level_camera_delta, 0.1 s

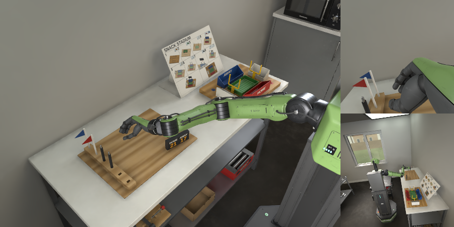R -203 904 916, -75 64 -18, -41 -23 88, 22, tips 15 28 124, 21 65 126, 4 65 125, -12 66 121. Base. Camera 1917, 0 65 76, 100 0 0

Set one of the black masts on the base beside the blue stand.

R496503493496500499501t500499500r500500500 B500500500
